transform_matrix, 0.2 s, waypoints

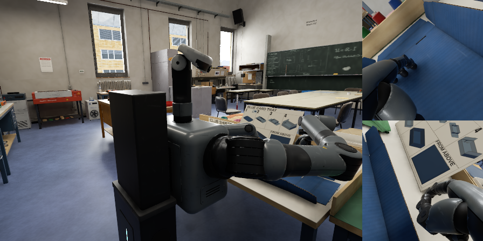R 730 -112 888, 1 3 -100, 70 71 3, 0, tips 38 80 94, 30 113 119, 6 40 67, -13 37 65. L 587 14 799, 1 -1 -100, -4 100 -2, 96, tips 17 37 106, 32 -130 106, 6 -131 108, -21 -131 104. Base. Camera -327 -502 1292, 58 79 -22, 80 -59 -2
right matrix: -0.714 0.700 0.014 0.730 0.701 0.713 0.030 -0.112 0.012 0.031 -0.999 0.888; gripper: 0.000; thumb: 0.038 0.080 0.094; index: 0.030 0.113 0.119; middle: 0.006 0.040 0.067; ring: -0.013 0.037 0.065
left matrix: -0.999 -0.041 0.014 0.587 -0.041 0.999 -0.015 0.014 -0.013 -0.015 -1.000 0.799; gripper: 0.096; thumb: 0.017 0.037 0.106; index: 0.032 -0.130 0.106; middle: 0.006 -0.131 0.108; ring: -0.021 -0.131 0.104
base: 0.000 0.000 0.000

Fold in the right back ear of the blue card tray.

right matrix: -0.714 0.700 0.011 0.732 0.700 0.713 0.031 -0.112 0.014 0.030 -0.999 0.886; thumb: 0.036 0.078 0.095; index: 0.029 0.110 0.120; middle: 0.006 0.040 0.065; ring: -0.013 0.038 0.059
left matrix: -0.999 -0.046 -0.001 0.587 -0.046 0.999 0.009 0.016 0.001 0.009 -1.000 0.787; thumb: 0.019 0.032 0.110; middle: 0.006 -0.125 0.111
